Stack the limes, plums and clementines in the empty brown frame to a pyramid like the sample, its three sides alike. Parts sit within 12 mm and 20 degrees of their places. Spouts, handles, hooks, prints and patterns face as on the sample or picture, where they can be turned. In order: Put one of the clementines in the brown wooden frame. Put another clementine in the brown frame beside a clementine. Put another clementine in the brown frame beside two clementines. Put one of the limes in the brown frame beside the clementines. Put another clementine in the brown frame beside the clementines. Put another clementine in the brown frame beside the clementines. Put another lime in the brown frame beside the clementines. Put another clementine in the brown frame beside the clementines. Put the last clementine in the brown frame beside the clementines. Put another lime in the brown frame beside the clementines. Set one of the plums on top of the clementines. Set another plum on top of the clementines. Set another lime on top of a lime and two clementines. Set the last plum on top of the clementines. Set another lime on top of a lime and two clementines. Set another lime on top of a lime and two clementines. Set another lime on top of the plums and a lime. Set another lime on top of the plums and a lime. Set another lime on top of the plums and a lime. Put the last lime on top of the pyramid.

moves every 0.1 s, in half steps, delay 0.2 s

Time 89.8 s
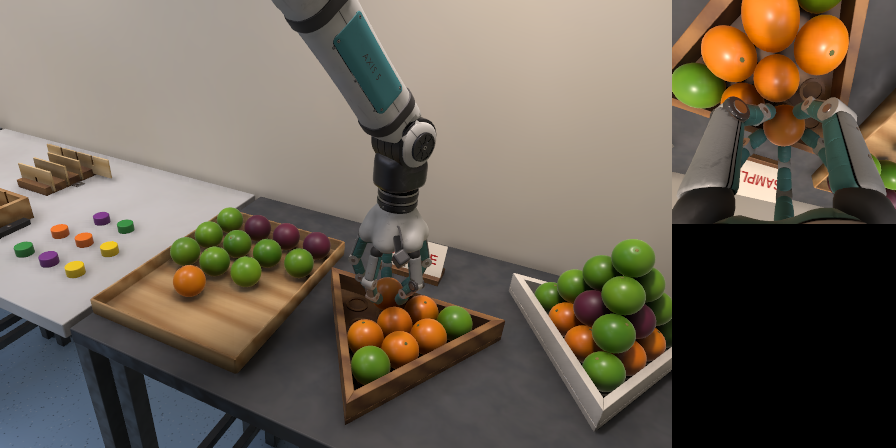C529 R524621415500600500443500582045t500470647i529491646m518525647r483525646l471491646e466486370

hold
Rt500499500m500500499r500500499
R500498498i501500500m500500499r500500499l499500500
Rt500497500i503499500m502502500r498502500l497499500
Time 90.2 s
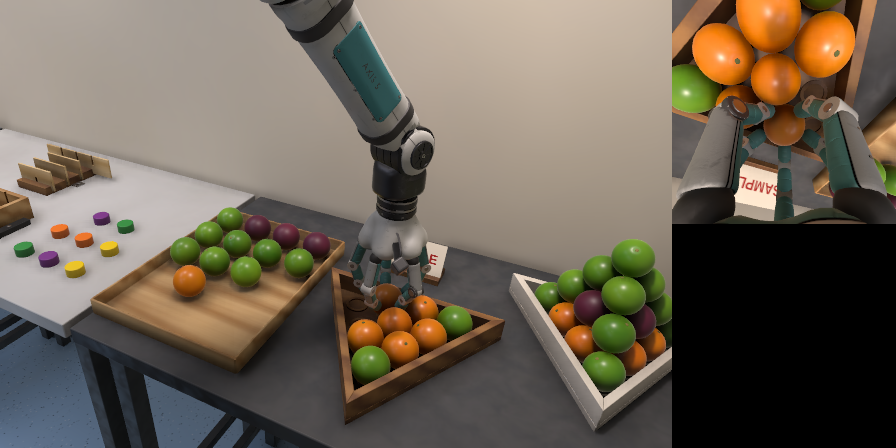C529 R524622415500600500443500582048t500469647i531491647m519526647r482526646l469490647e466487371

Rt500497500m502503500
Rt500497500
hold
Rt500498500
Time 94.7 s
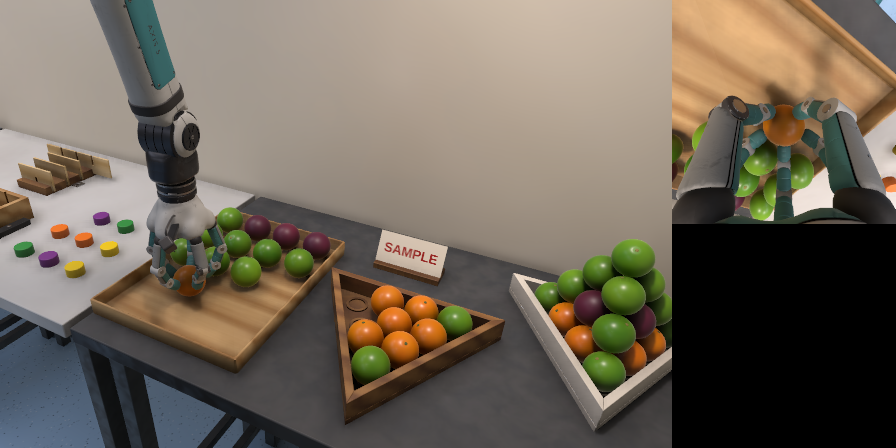C529 R439625427500600500434500576044t500470646i528491646m518525646r482524646l471491646e426468392

hold
R500492496
R502484496
R508468496
R520454491
R547448484502504502500
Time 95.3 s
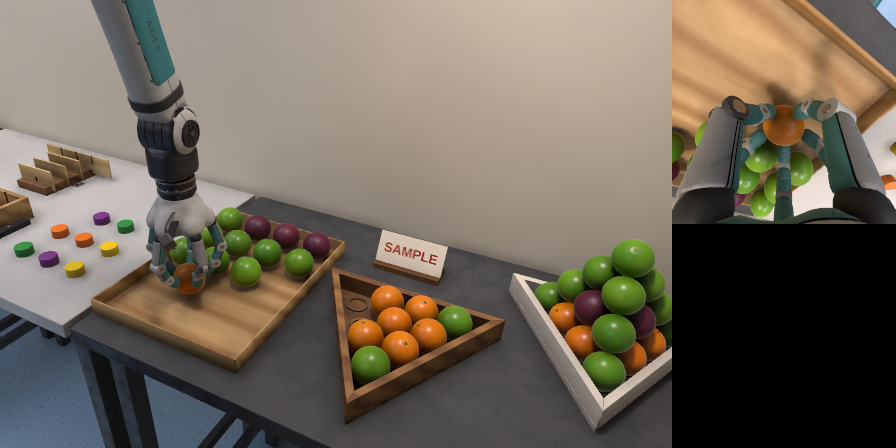C529 R440622427500600500434500575044t500470646i528491646m518525646r482524646l471491646e426465390

R573452475500506502500
R591458471500508500500
R599466470500508500500m492486494r509490495l516504494
R603474468500508500500
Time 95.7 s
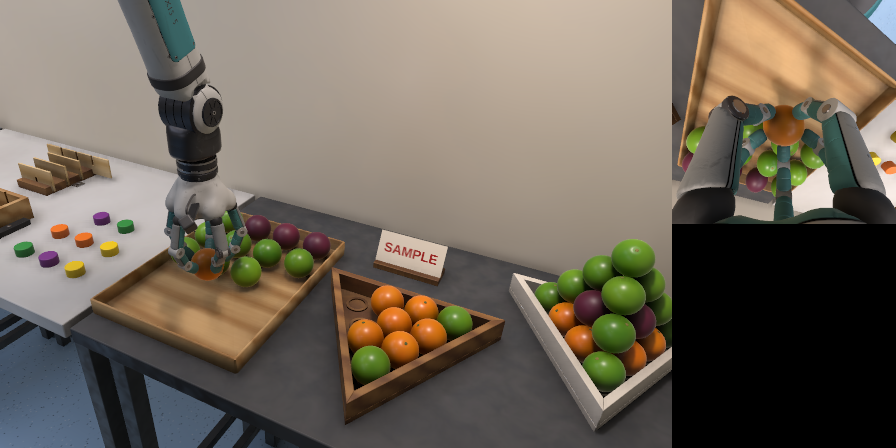C529 R454612423499600500437499578044t500470646i528491646m518525646r482524646l471491646e433458382

R603480468500508498500
R603482468500510498500
R603486466500510500500
R603488466500508500500
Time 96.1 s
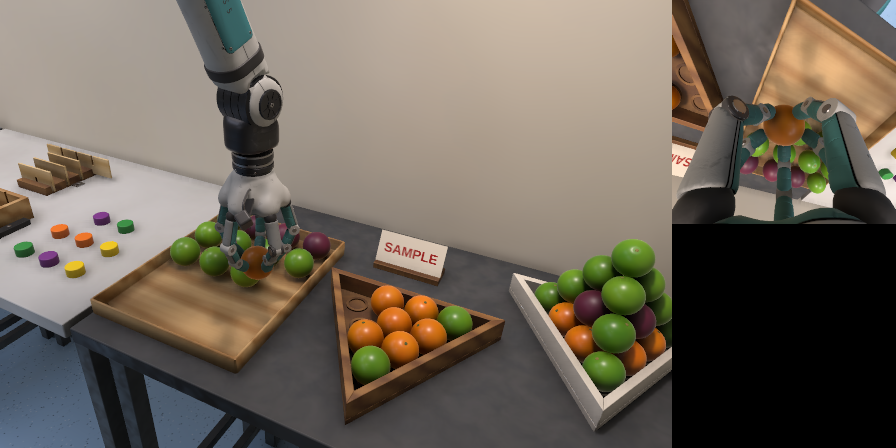C529 R476608417500600501443499582044t500470646i529491647m518525646r483524646l471491647e443458375

R603492466500508498500
R603500468498508498500
R599508468498508498500
R581518475500508500500i484503493m491487493l515503493
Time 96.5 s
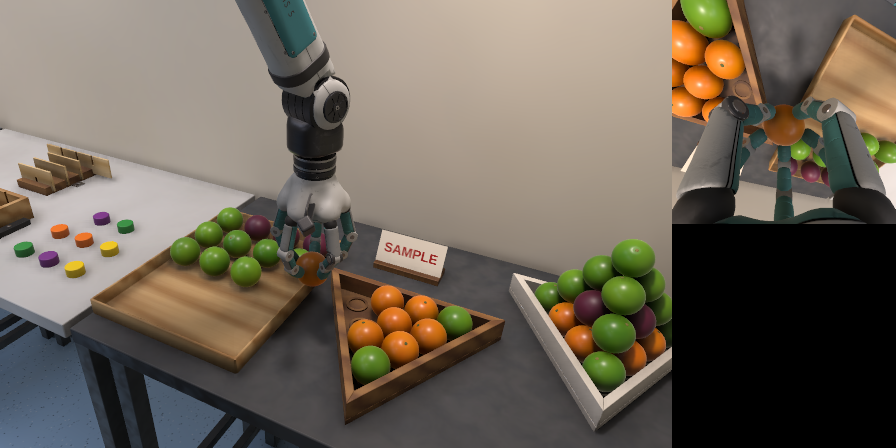C529 R499607411499600500448500585044t500470646i529491647m518525646r483524646l471491647e454462369

R557526480
R532526489500502498500
R512520494
hold
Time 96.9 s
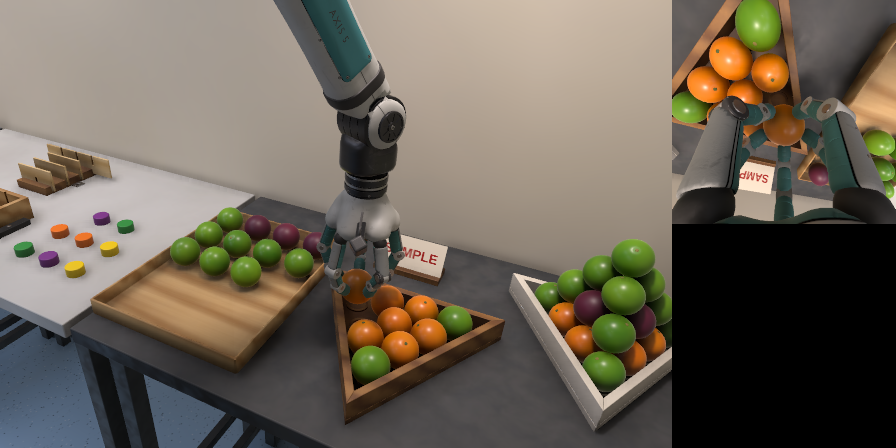C529 R512612407499600500451500587044t500470646i528491647m518524646r483524646l471491646e461470367

R498500498
hold
hold
R500516498l516502493
R498534498
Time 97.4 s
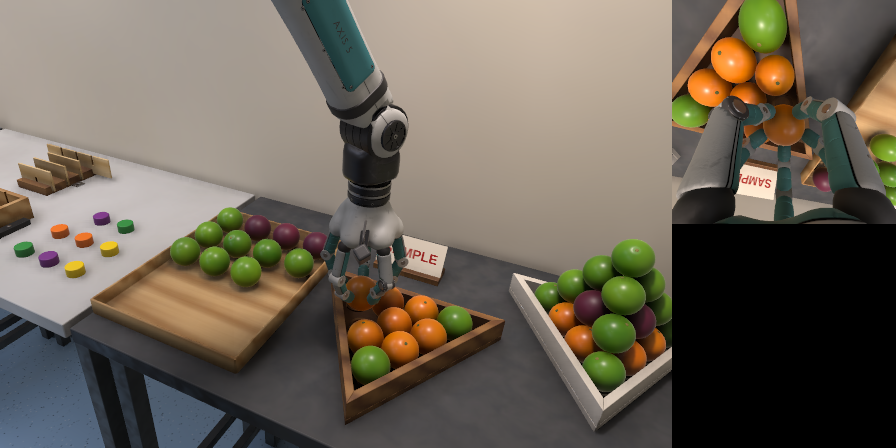C529 R513613407500600500451500587044t500470646i528491647m518524646r483524646l471491646e462471367

R498536498
R500526500t500509496i488503495m493490495r506492496l512502495
R500518498t500503499i496501499m498497499r502497499l504501499
R498510496t500499500i501500500m501500500r500501500l500501500
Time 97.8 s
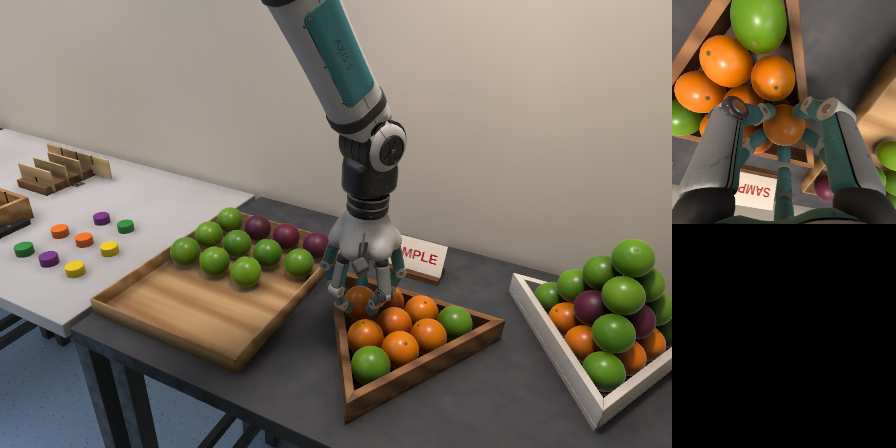C529 R513620407500600500451500587044t500470646i528491647m518524646r483524646l471491646e463476369

Rm501501500l499500500
Rt500499500r500501500
Rt500499500i501500500m501501500l499500500
Rt500497500i502499500m502502500r499502500l498500500
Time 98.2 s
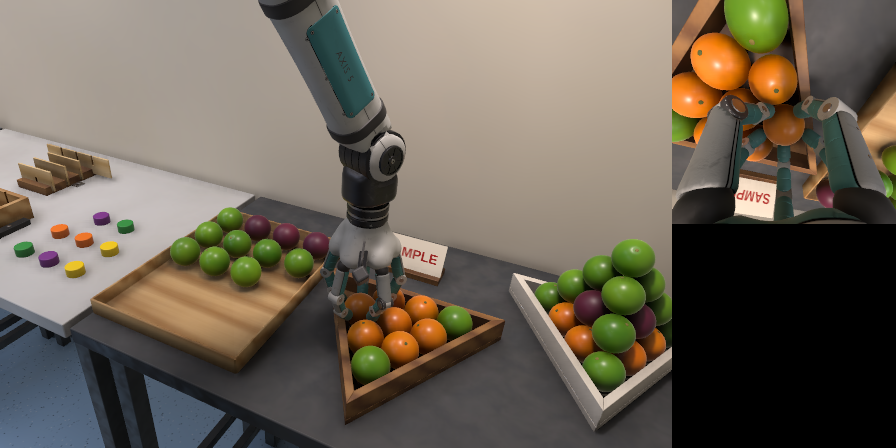C529 R513622407500600500451500587048t500468647i530490647m519526647r481525646l470490647e464477369

Rt500497500i502499500l498500500
R500488498t500497500m501501500l497500500
R498476500t500496501l497500500
R487464517502494500500i502499500m501501500r499502500l497499500
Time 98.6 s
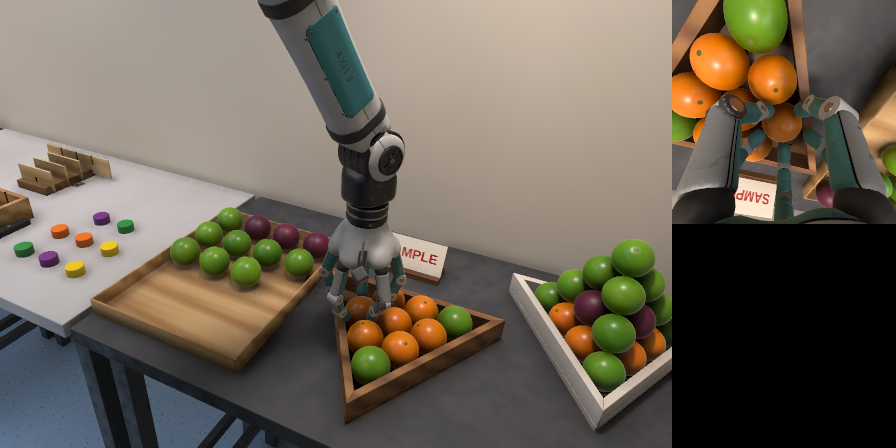C529 R512622407500600500451500587051t500467646i532490647m521528647r480527647l469490647e464477369

R469458537502486500500i502499500m501502500
R454462560500478500500r499502500
R445474574500472500500r499501500
R439484580500468500500
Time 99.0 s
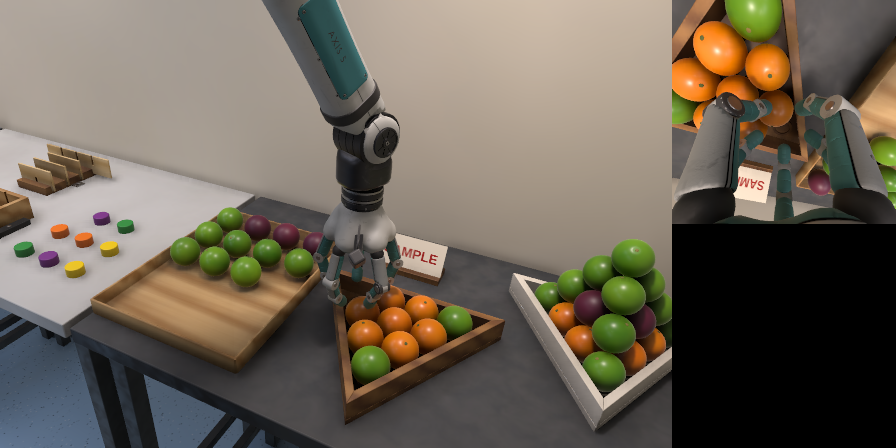C529 R508614412500600501445500584056t500464647i534489647m521529647r480529647l465489647e458471371

R439488580500468500500
R439496580500470500500
R443504576500472502500
R452512562502476502500
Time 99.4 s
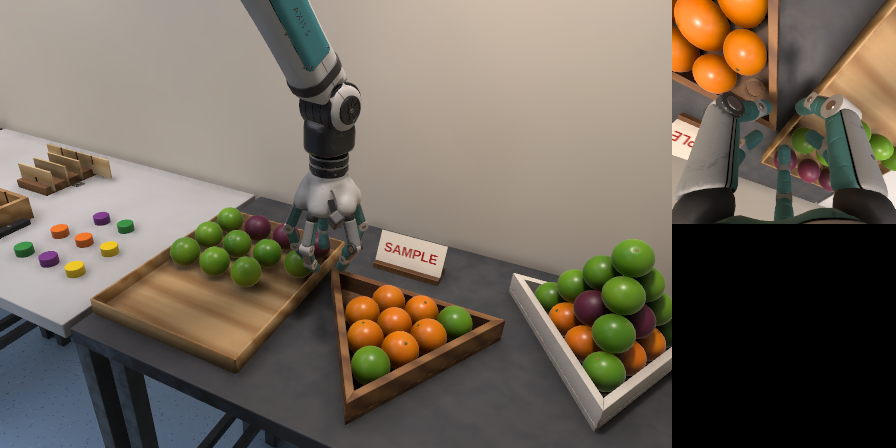C529 R495611430500600500428500569057t500464647i534489647m522529647r479529647l465489647e450472380

R466516545502482500500
R481518523502490500500
R492514508502496500500
R498508498
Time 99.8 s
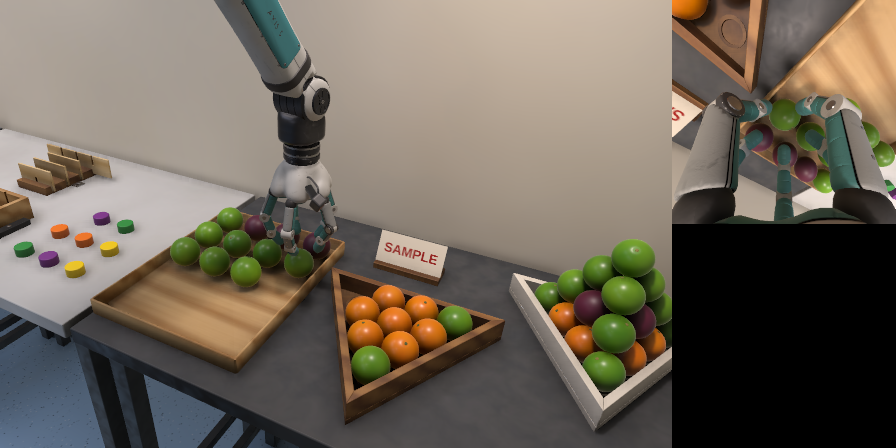C529 R486614443500600500417500556057t500464647i534489647m522530647r479529647l465489647e446477386

hold
R500498498500500500500
hold
hold
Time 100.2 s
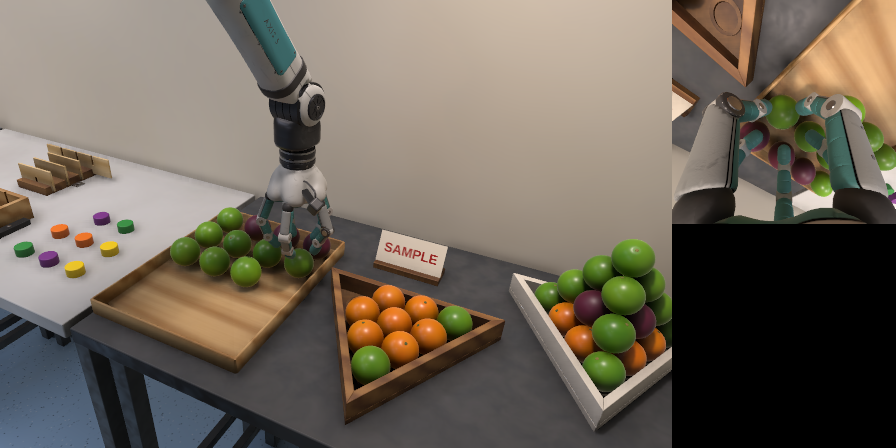C529 R485616443500600500417500556057t500464647i534489647m522530647r479529647l465489647e446478386

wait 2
R500496496
R502496496
hold
R500498496
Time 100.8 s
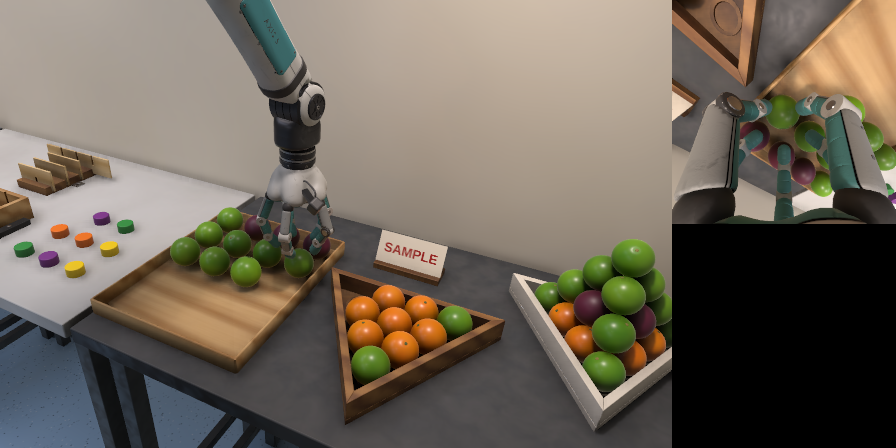C529 R486616443500600500417500556057t500464647i534489647m522530647r479529647l465489647e446478386

hold
hold
R502514498
R502532498
R502538498
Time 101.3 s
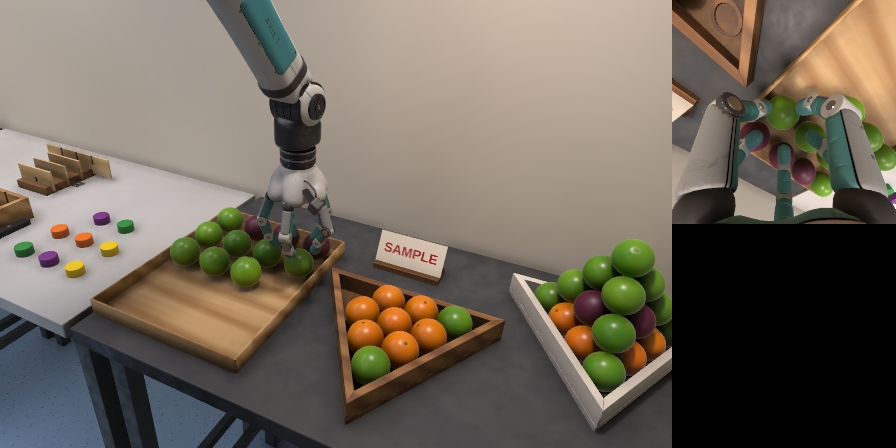C529 R486617443500600500417500556057t500464647i534489647m522530647r479529647l465489647e446479386

R500530498t500503500i497501500m499499500r501498500l502500500
R500520496t500506500i494502500m497496500r503496500l505502500
R498512496t500509500i491503500m495493500r505493500l508503500
Rt500510500i490504500m493491500r506492500l510503500
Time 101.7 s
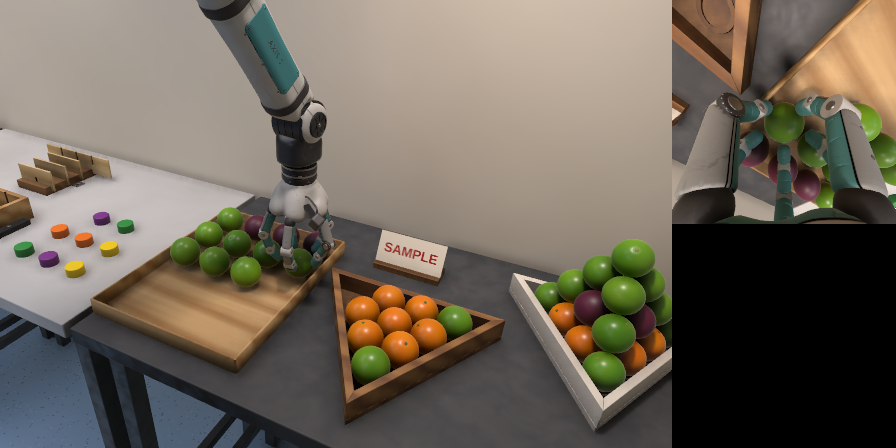C529 R486624443500600500417500556053t500466647i532489647m521528647r480528647l467489647e447484388

Rt500502499i498501499m498497499r501499499l502500499
Rt500505496i492503495m496494496r504494496l507502496
Rt500510494i486504492m492489493r508488493l513504493
Rt500512495i483505492m491487493r510486493l516505493
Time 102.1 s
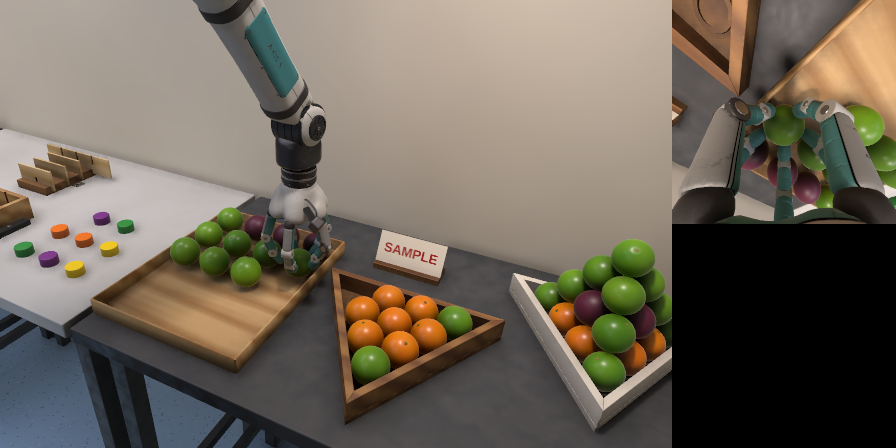C529 R486625443500600500417500556047t500469647i529491647m519526647r481526647l469490647e447485388

R500500496i484505493
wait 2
R500494496
R500486496
R506474494500502500500
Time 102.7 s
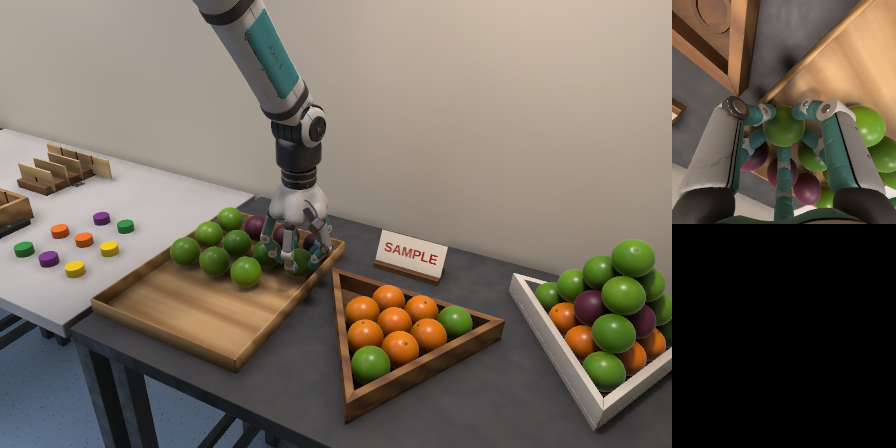C529 R486625443500600500417500556045t500470646i528491646m518525646r482525646l470491646e447485388

R512462488500504500500
R527450473500510500500
R540448458500518500500
R556456446500524500500
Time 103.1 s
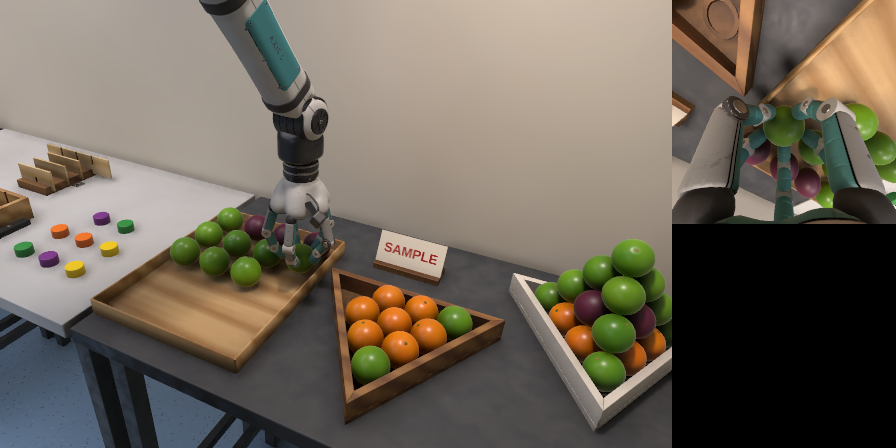C529 R488619441500600500418500558045t500471646i528491646m518525646r482525646l470491646e448479385

R566466440500528500500
R570478435500530500500
R568488437500528500500
R554502448500522500500
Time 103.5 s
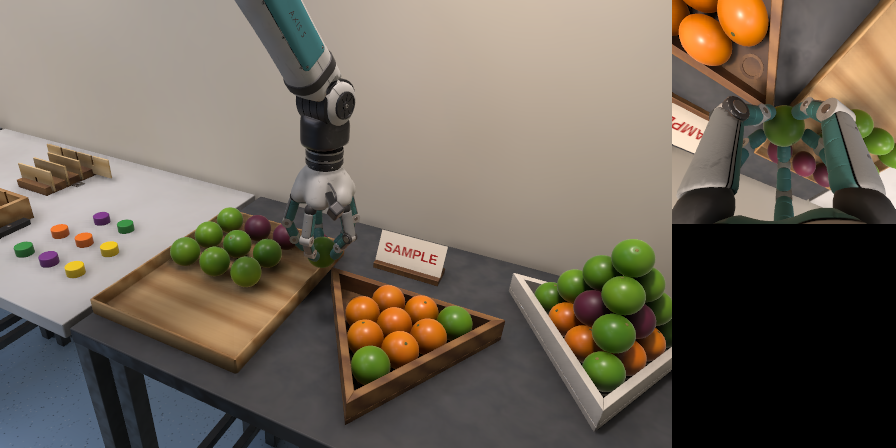C529 R501611430500600500430500572045t500470646i528491646m518525646r482525646l470491646e454474377

R539512463500516500500
R519516479
R508512490500504500500
R502506496
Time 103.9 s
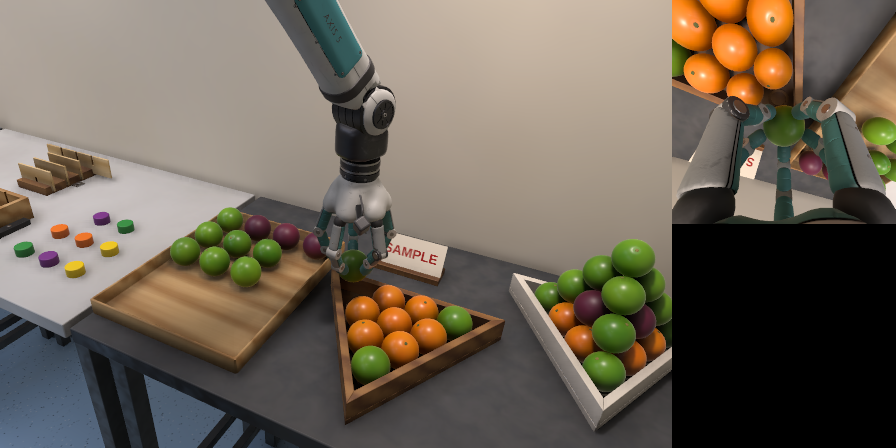C529 R511612421500600500442499581045t500470646i528491646m518525646r482525646l470491646e459476373

hold
hold
hold
R498516498
